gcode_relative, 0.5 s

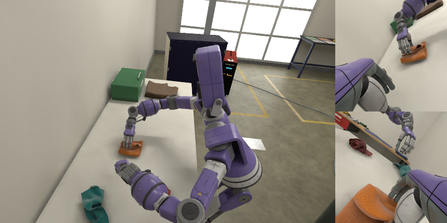R 531 -150 40, 1 33 -94, 2 94 33, 51, tips 15 14 124, 21 80 125, 4 79 125, -12 80 122. L 495 170 133, 11 -18 -98, -49 85 -21, 36, tips 15 -21 124, 21 -72 125, 4 -73 126, -13 -73 121. Base. Camera 318 872 991, -1 -84 -54, -99 -5 9

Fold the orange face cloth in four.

T1 G91 G1 X0.2 Y-1.1 Z1.7 A-1.3 B0.1 C-0.1 S50.5
T2 G91 G1 X0.0 Y0.0 Z0.0 A0.0 B0.0 C0.0 S36.3
